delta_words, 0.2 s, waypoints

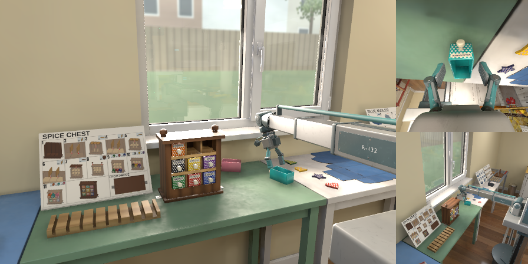R 373 451 1235, 22 93 -30, 81 0 58, 72. Base. Camera 1318, 0 23 97, 100 0 0

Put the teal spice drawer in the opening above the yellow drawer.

R down 30 open 1
